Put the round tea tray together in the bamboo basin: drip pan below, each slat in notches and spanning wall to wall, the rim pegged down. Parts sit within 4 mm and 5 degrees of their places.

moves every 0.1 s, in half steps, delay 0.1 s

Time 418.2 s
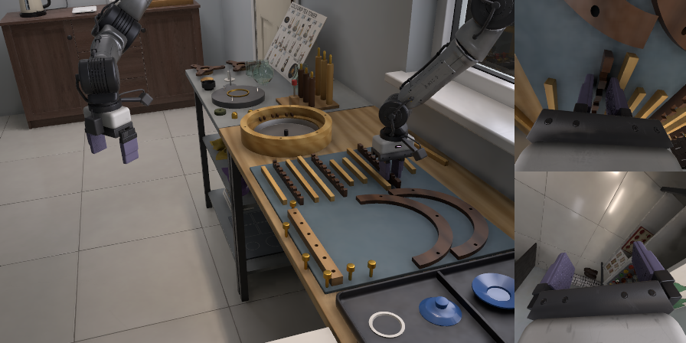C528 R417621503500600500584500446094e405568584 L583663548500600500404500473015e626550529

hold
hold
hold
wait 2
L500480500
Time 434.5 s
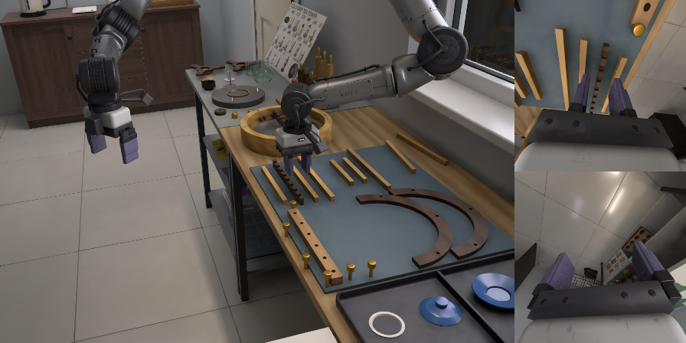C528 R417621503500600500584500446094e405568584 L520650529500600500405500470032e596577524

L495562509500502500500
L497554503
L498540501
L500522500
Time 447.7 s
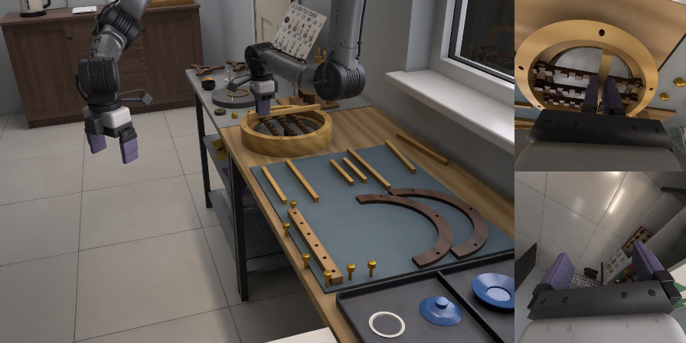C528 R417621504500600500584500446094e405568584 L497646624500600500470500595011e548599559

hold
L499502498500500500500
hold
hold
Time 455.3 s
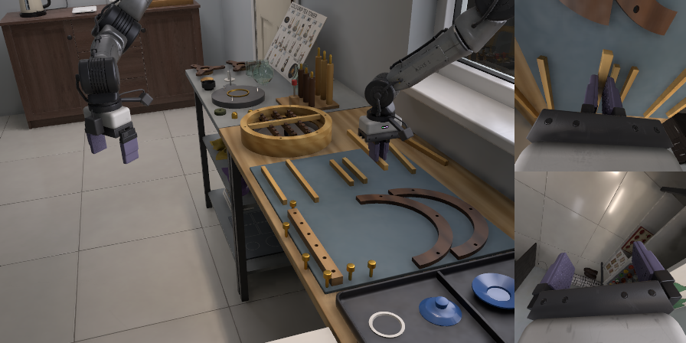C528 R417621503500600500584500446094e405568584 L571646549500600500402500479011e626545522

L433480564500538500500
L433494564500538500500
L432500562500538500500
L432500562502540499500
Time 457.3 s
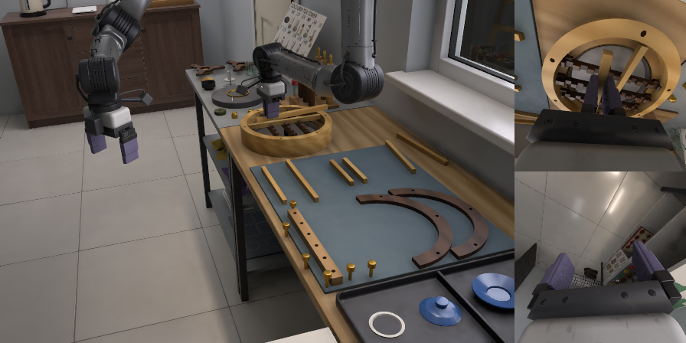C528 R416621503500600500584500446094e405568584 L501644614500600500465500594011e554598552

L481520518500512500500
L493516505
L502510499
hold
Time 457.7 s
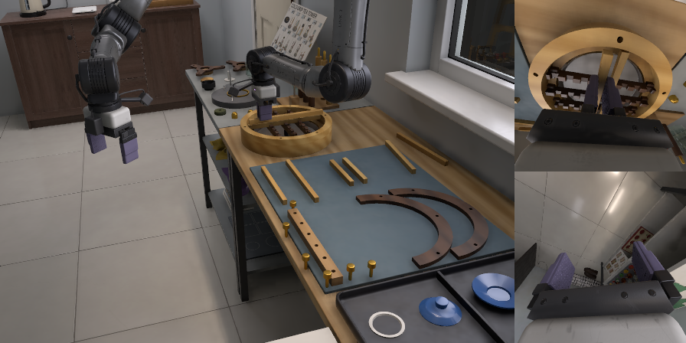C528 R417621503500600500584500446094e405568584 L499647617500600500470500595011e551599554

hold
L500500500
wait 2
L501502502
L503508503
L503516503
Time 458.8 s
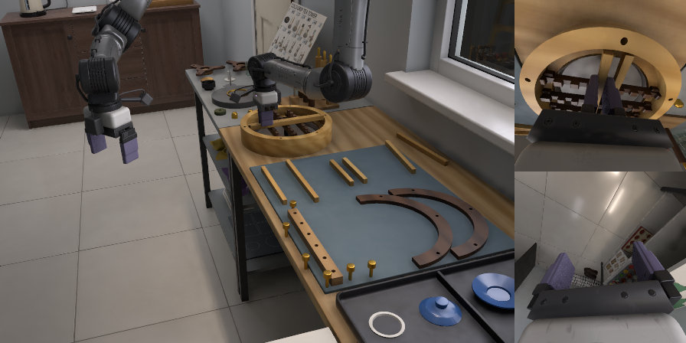C528 R417621503500600500584500446094e405568584 L500653617500600500470500595011e551599554

L500510500500500500510
L500506500500500500508
hold
hold
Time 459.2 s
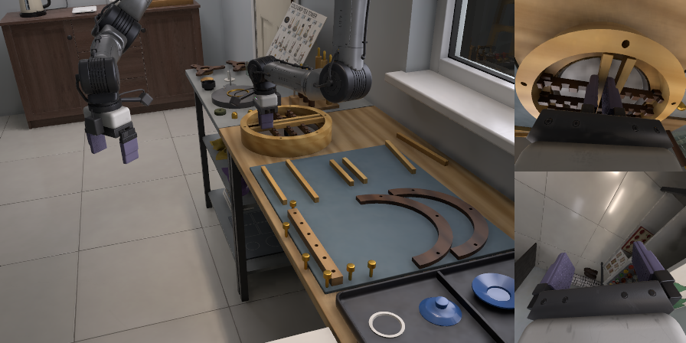C528 R417621503500600500584500446094e405568584 L500654617500600500470500595015e551599554

hold
hold
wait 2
L501478497
L503460492500496500500
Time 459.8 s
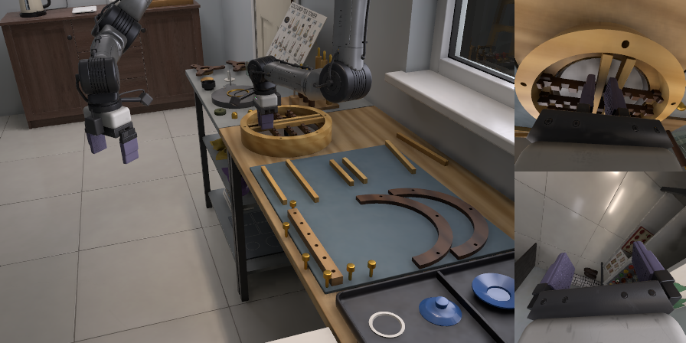C528 R417621503500600500584500446094e405568584 L500652617500600500470500595019e551599554

L511464468500484500500
L520480442500470500500
L526492425500462500500
L525498423500460500500
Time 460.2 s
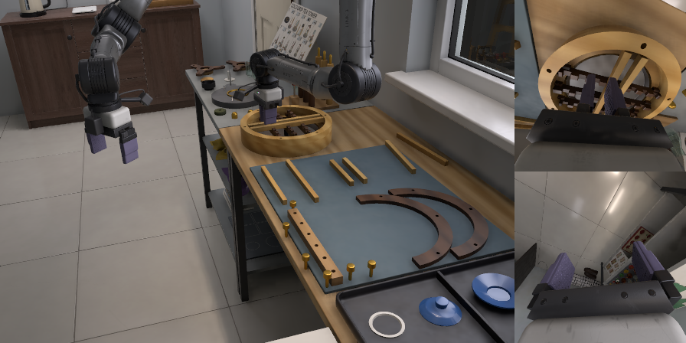C528 R417621503500600500584500446094e405568584 L503647607500600500453500588019e560597547

L525500423500462500500
L524500426500462500513
L525502423499460498500
L526502425499460498500
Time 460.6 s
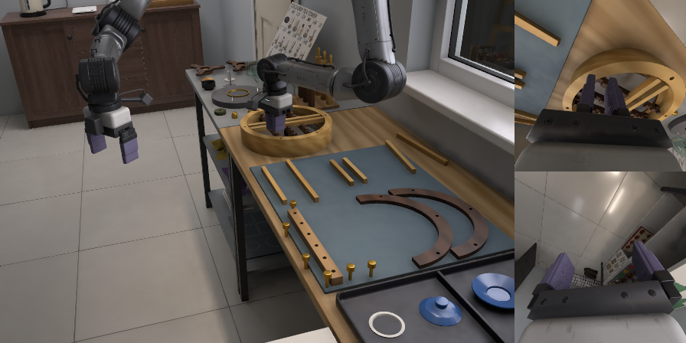C528 R417621503500600500584500446094e405568584 L509647591500600501430500571019e572593540

L526500425498460501500
L526500425498462501500
L526500425500462500500
L526500425500462500500
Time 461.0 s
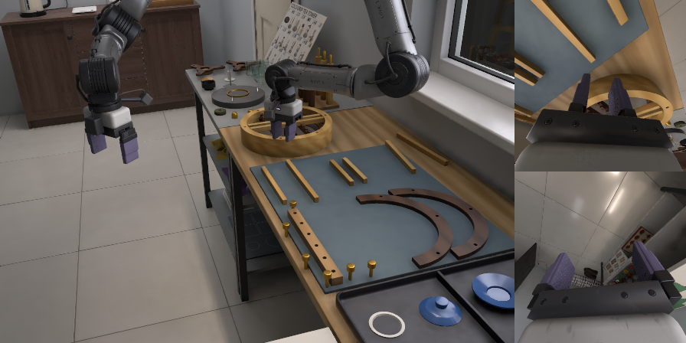C528 R417621503500600500584500446094e405568584 L514647574500600500412500548032e584588533

L526500425500460500500
L526500425500460500500
L525500423500460500500
L525502423500462500500
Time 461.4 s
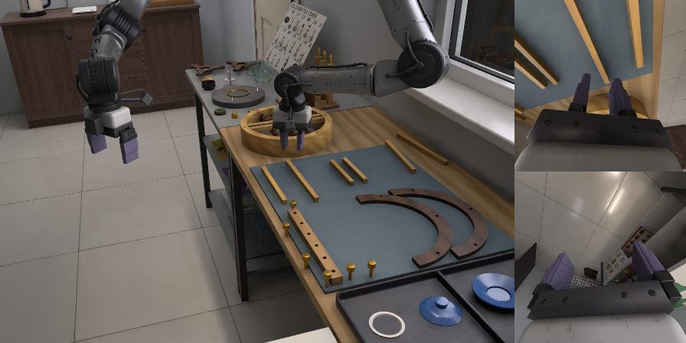C528 R417621503500600500584500446094e405568584 L520647558500600501402500520032e593581528

L525502423500462500500
L525500423498460501500
L526500425498460501500
L525500428500462500500
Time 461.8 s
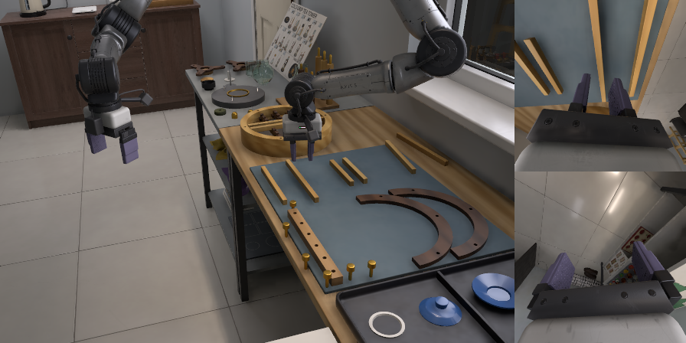C528 R417621503500600500584500446094e405568584 L525647542500600500400500491032e601574524

L522500437500468500500
L517500450499474498500
L511500468500484500500
L506500483500492500500
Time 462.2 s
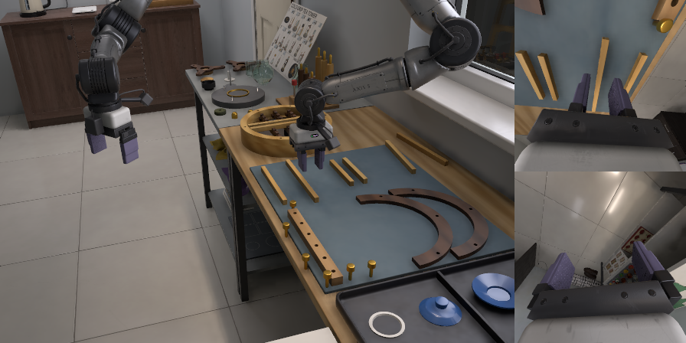C528 R417621503500600500584500446094e405568584 L529647531500600500404500472032e604570522

L503500492
L499500498
hold
hold
hold
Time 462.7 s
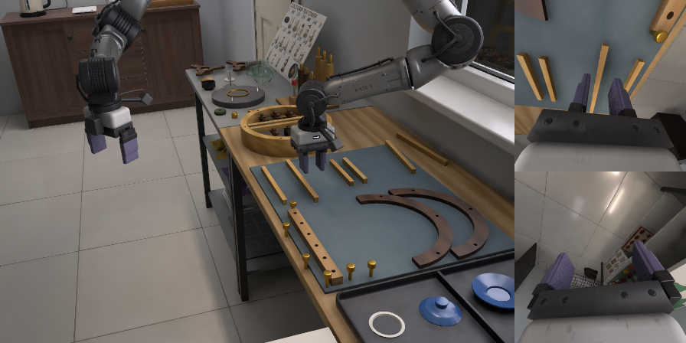C528 R417621503500600500584500446094e405568584 L529647530500600500404500471032e604570522

L498516505
L494536511
L493554514
L496562510500498500500
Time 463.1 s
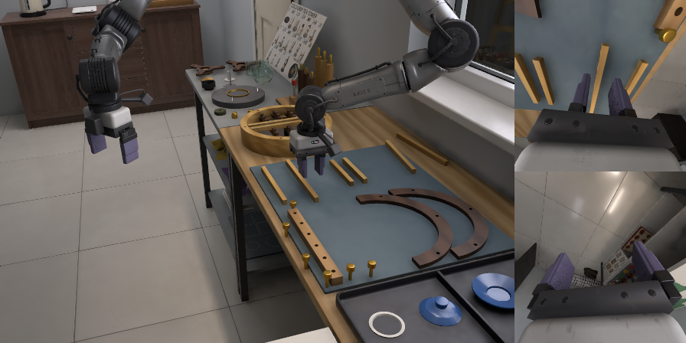C528 R417621503500600500584500446094e405568584 L528654532500600500404500471032e602573524

L500554504
L501540502
L500522500
hold
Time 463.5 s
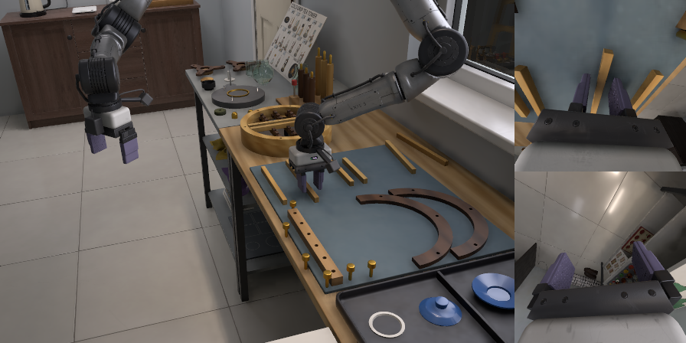C528 R417621503500600500584500446094e405568584 L528663533500600500405500470032e599577526

hold
L500498500500500500468
hold
hold
hold
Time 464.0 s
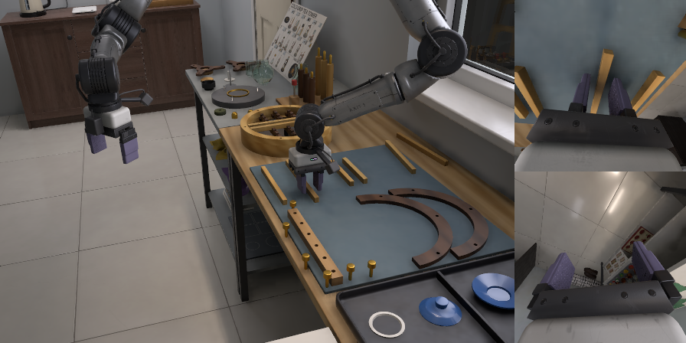C528 R417621503500600500584500446094e405568584 L528663533500600500405500470023e599577526

hold
hold
hold
hold
L499480498
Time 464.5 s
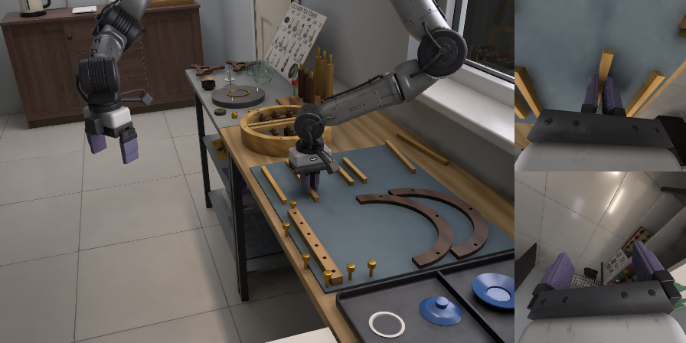C528 R417621503500600500584500446094e405568584 L528663533500600500405500470011e599577526

L500454500500502500500
L498428512500506500500
L492414529500512500500
L483428554500524500500
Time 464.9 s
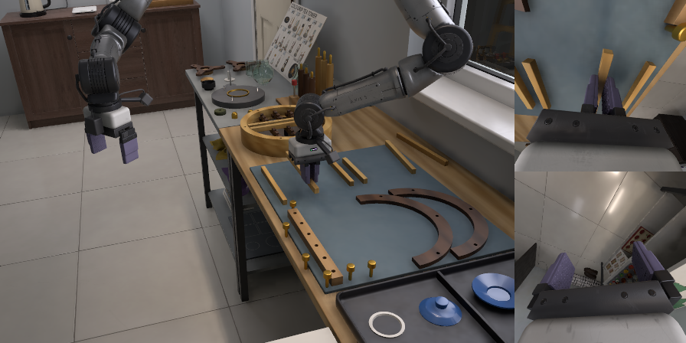C528 R417621503500600500584500446094e405568584 L528652534500600500404500473011e602573524

L478454574500534500500
L472480587502540499500
L473494588502540499500e468538528
L474500586500540500500
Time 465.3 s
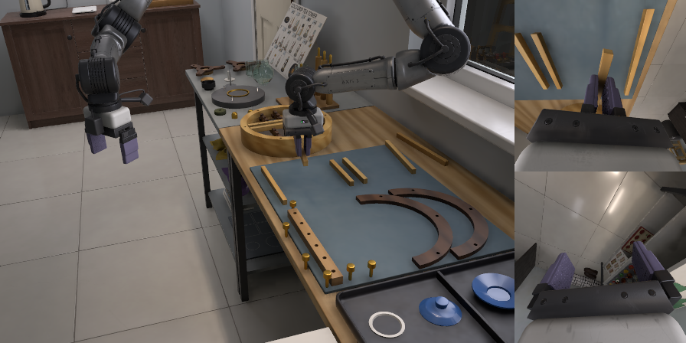C528 R417621503500600500584500446094e405568584 L523643550500600500400500498011e598578527

L475500588500538500500
L474500586500538500500
L474500586502540499500
L473500584502540499500
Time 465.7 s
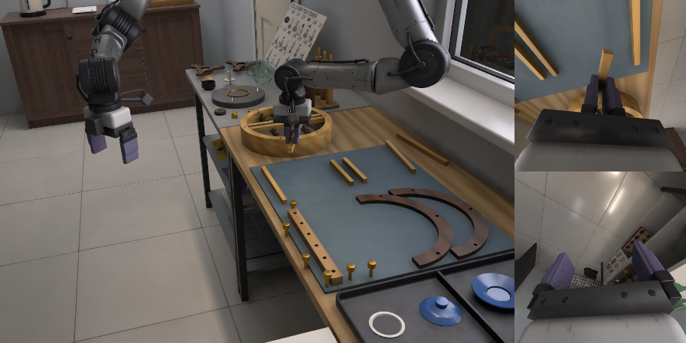C528 R417621503500600500584500446094e405568584 L517643568500600500403500526011e589586533

L474500586500538500500
L474500586500538500500
L474500586500540500500
L473500584502540499500
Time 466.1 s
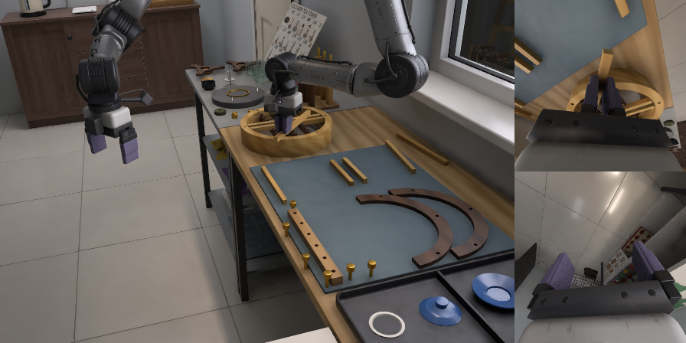C528 R417621503500600500584500446094e405568584 L512643586500600500415500553011e577593540

L473500584502538499500
L474498586503538501500
L474498586501538502500
L474500586500538500500
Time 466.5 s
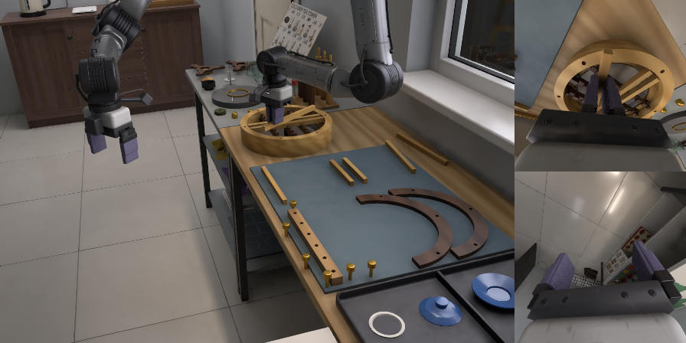C528 R417621503500600500584500446094e405568584 L506643604500600500434500575011e563597549

L474500586500540500500
L474498586502540499500
L476500581502536499500
L479510567500530500500
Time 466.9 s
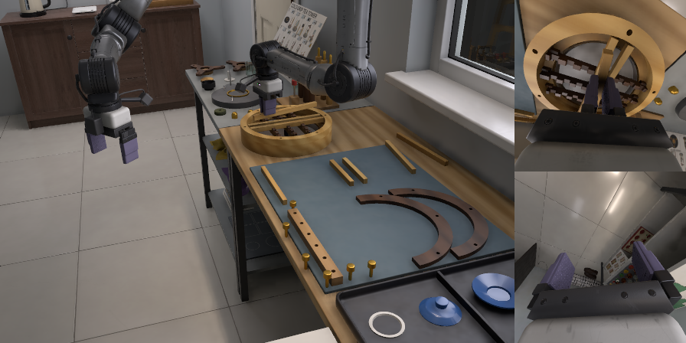C528 R417621503500600500584500446094e405568584 L500643622500600500458500591011e549599560

L484518547500522500500
L493520525502512499500
L499516507
L502510499
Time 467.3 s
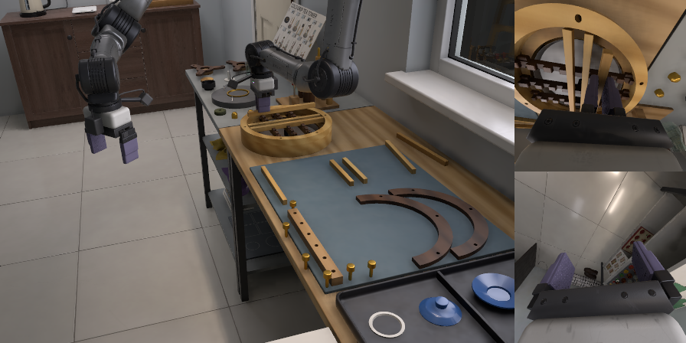C528 R417621503500600500584500446094e405568584 L497647631500600500471500596011e545599564

L502504499
hold
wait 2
L500502500
L499506503
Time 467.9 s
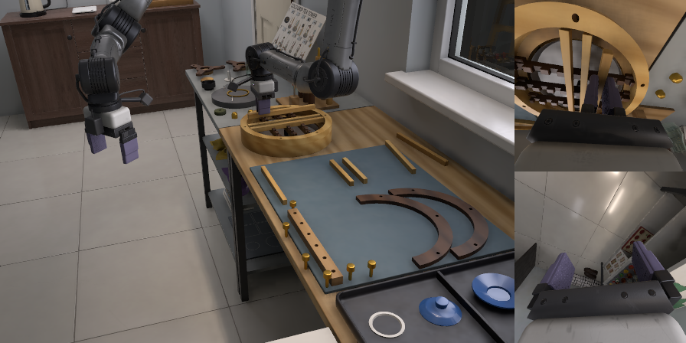C528 R417621503500600500584500446094e405568584 L498647631500600501471500596011e545599564

L499516503
L500522500
L502522499
L500520500
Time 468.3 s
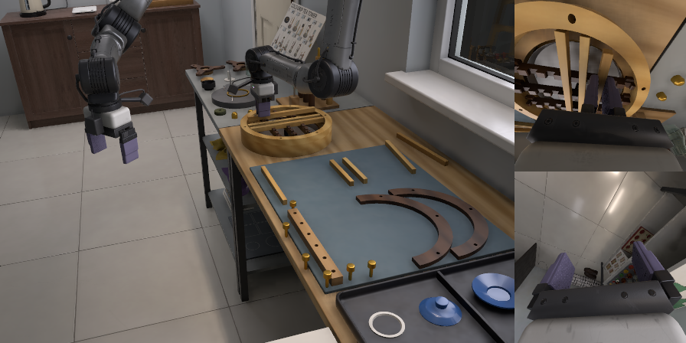C528 R417621503500600500584500446094e405568584 L498651631500600500471500596011e545599564

L500514500
L500510500498500501510
L500506500498500501508
hold
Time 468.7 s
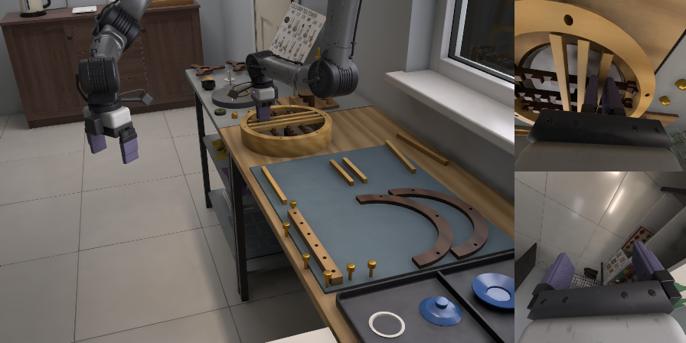C528 R417621503500600500584500446094e405568584 L498654631500600500471500596011e545599565

hold
hold
hold
hold
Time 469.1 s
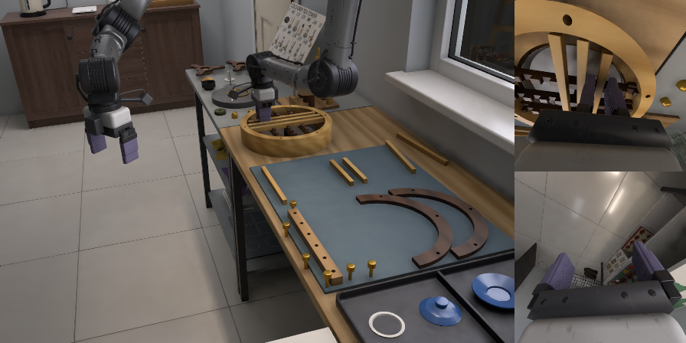C528 R417621503500600500584500446094e405568584 L498654631500600500471500596019e545599565

hold
L502478499
L509460496500496500500e516502496
L537464485497484499500e543502494
L569482474494472496500
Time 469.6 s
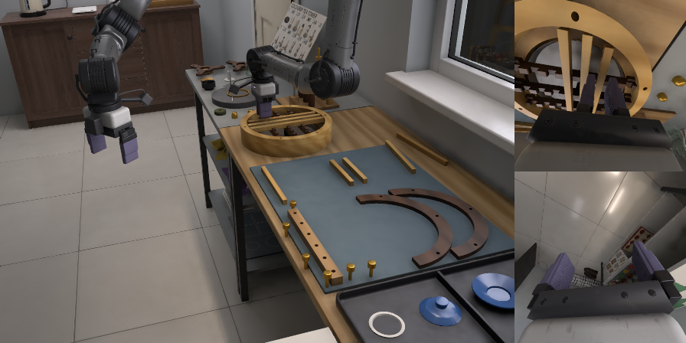C528 R416621503500600500584500446094e405568584 L500648630500600499466501594019e549600564

L586494468491464495500
L590500466490462496500
L588500467490462496500
L588500467491462495505
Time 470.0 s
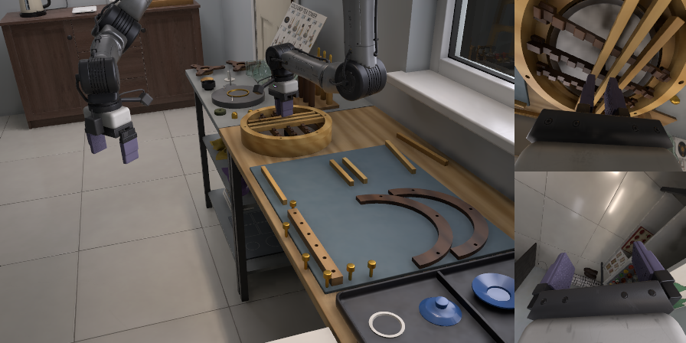C528 R417621503500600500584500446094e405568584 L519647623505600494442508581019e566599561

L590502466493460494500
L590502466493462492500
L590502466493462492500
L591502468493462492500
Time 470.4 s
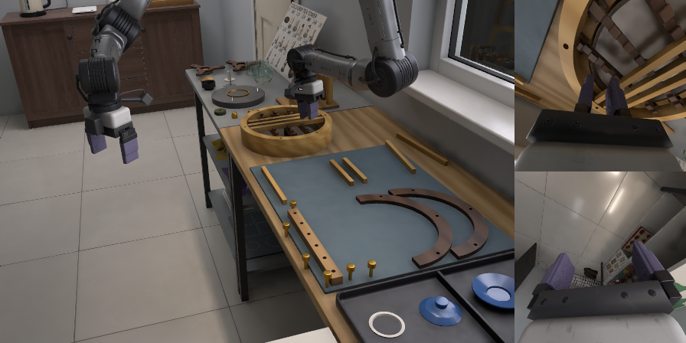C528 R417621503500600500584500446094e405568584 L538648616512599491422515561024e584594557

L591500468494462491500
L591500468494462491500
L589502469496462491500
L589502469496462491500
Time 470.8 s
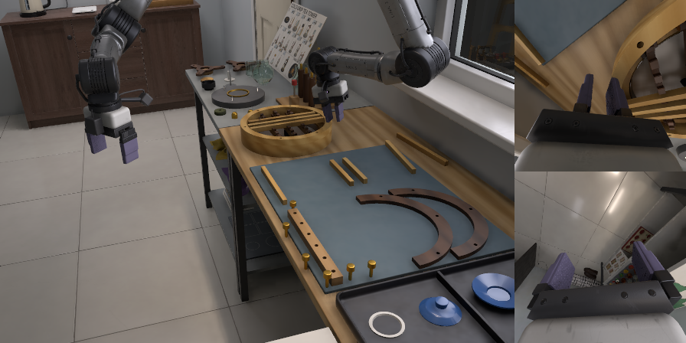C528 R417621503500600500584500446094e405568584 L557648609521597492409522536024e601586553

L591500468496462491500
L591500468496462491500
L589500469498462490500
L589500470501462491500
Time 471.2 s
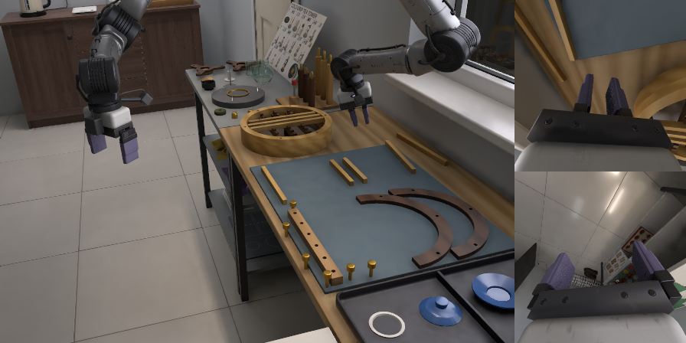C528 R417621503500600500584500446094e405568584 L577648603529596497405529509024e615574548

L589500469501462491500
L591500470500462489500
L589502470500462489500
L586500472503464490500
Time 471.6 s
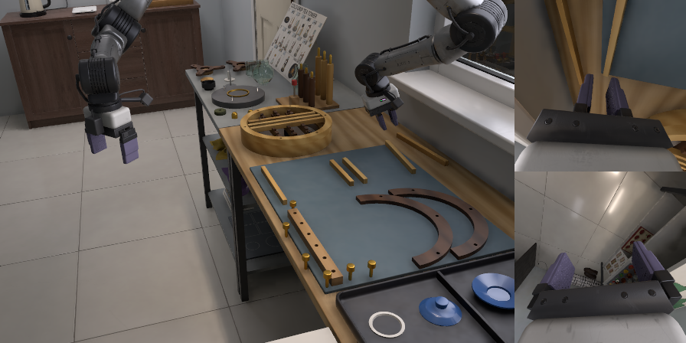C528 R417621503500600500584500446094e405568584 L596648597536593507409536482024e625561542

L572500475501468493500
L558500479502474495500
L536500488503484497500
L520500492501492497500
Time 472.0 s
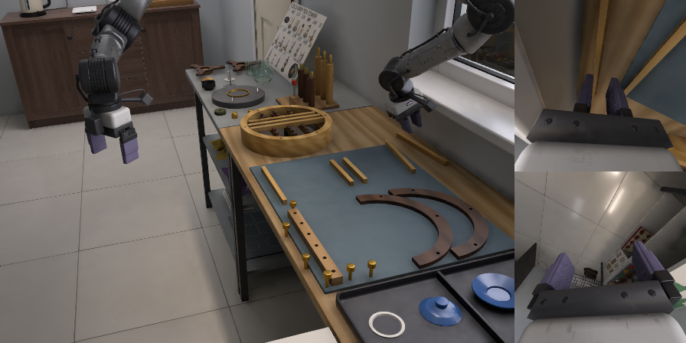C528 R417621503500600500584500446094e405568584 L609648592537591515415540466024e629552537

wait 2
L501500502500500500500
hold
L500500500
hold
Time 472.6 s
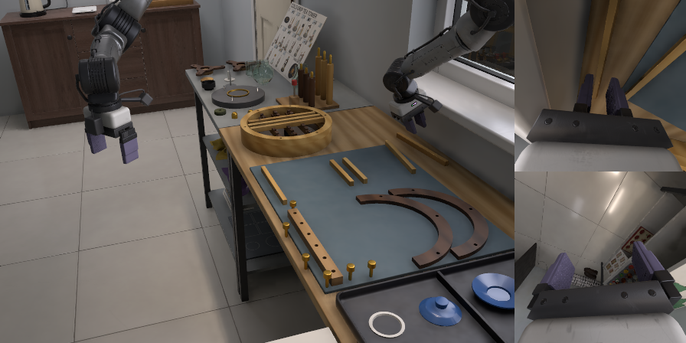C528 R417621503500600500584500446094e405568584 L610648592538591516416541465024e630551537

hold
L495504515
L490508534
L483512559
L477516576
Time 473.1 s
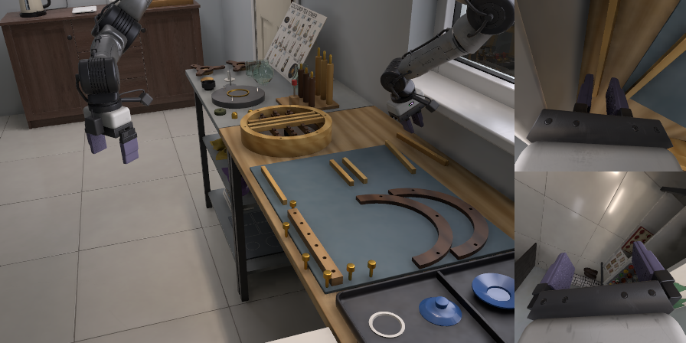C528 R417621503500600500584500446094e405568584 L608650598538591516416541465024e629556541

L479528582
L486538577e474554554
L500546554
L512550530
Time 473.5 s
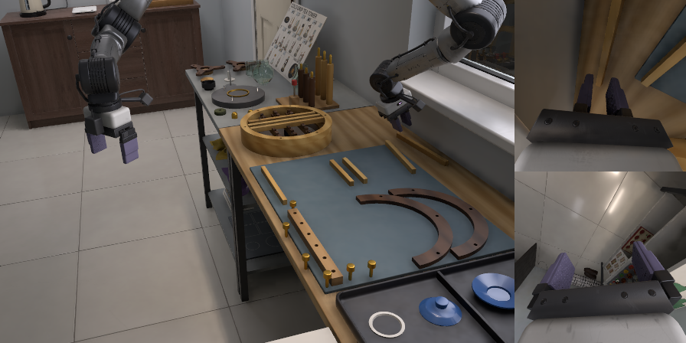C528 R416621504500600500584500446094e405568584 L605657614538591516416541465024e624566552

L516544513
L514534507
L508518503
L503506501
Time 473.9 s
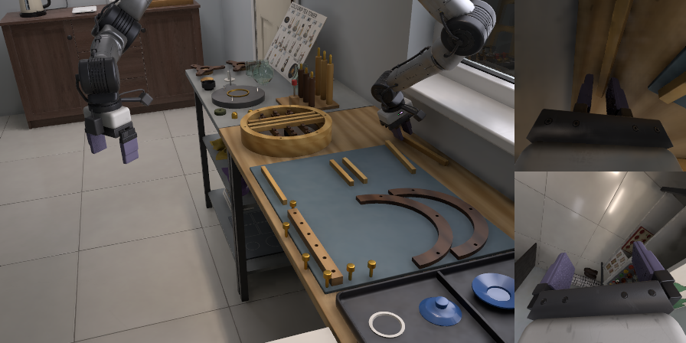C528 R417621503500600500584500446094e405568584 L607665616538591516416541465024e622569555

hold
L500500500500500500476
L500500500
hold
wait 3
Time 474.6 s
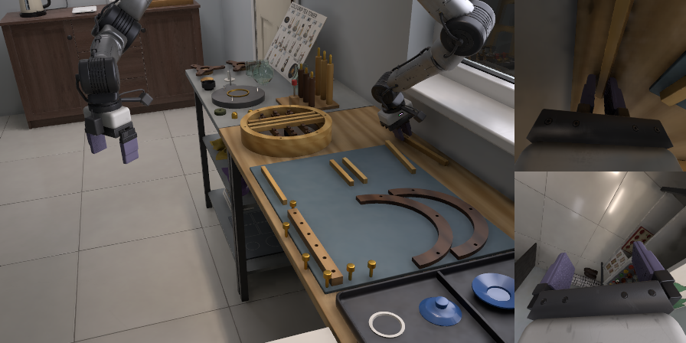C528 R417621503500600500584500446094e405568584 L608665616538591516416541465011e622569555

hold
hold
hold
hold
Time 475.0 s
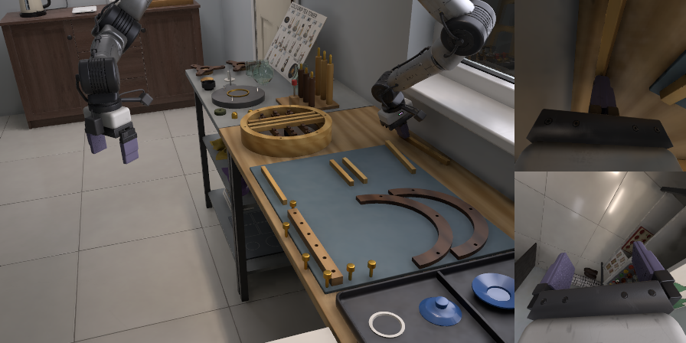C528 R417621503500600500584500446094e405568584 L608664616538591516416541465000e622569555

L497496497
L494488496
L497484497
L501486497500502500522
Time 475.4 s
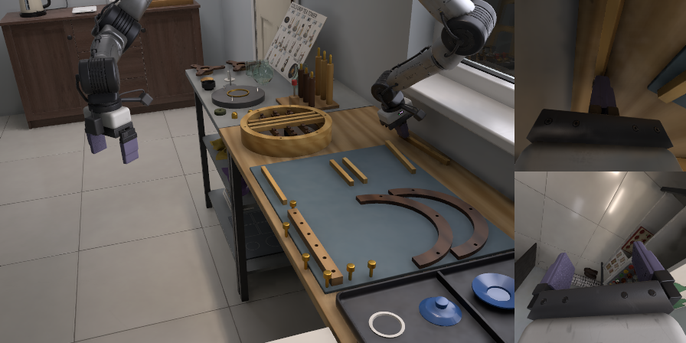C528 R417621503500600500584500446094e405568584 L607663615538591516416541465000e623568554

L504492499
hold
hold
hold
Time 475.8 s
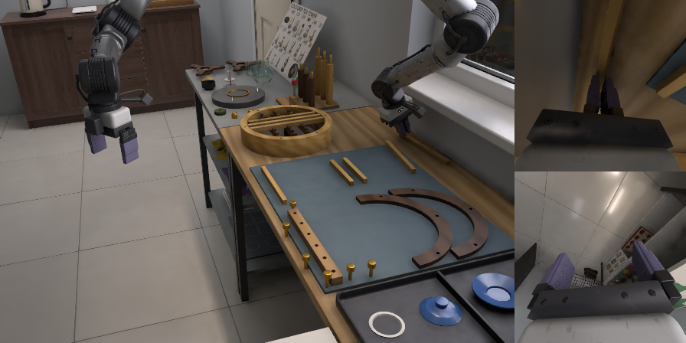C528 R417621503500600500584500446094e405568584 L607661615538591515416541465016e623568554

hold
hold
hold
L503504501
L505508502
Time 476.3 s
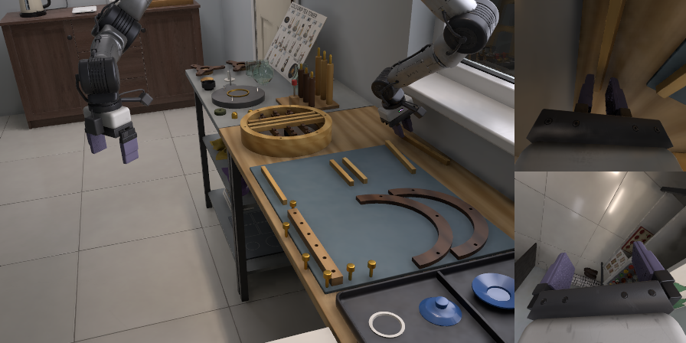C528 R417621503500600500584500446094e405568584 L607662615538591515416541465022e623568554

L508514503
L508516503
L505516502
L503512503
